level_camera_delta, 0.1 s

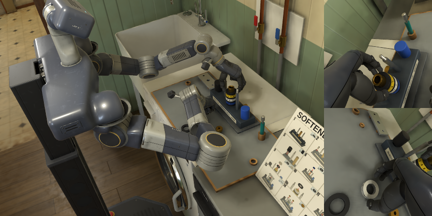R 40 941 1033, 0 100 0, 47 0 88, 51, tips 15 13 125, 24 79 126, 7 80 125, -9 40 66, -21 39 59. L 176 853 1089, 0 100 0, -95 0 31, 41, tips 15 -16 124, 24 -72 126, 6 -72 125, -10 -41 62, -22 -40 56. Base. Camera 1839, -9 64 76, 99 15 0

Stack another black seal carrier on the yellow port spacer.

R500500501500500500500t500500500i500500500m500500500r500500500l500500499 L499501500500500500502t500501500i500498500m500498500r500500500l501500501 B500500500
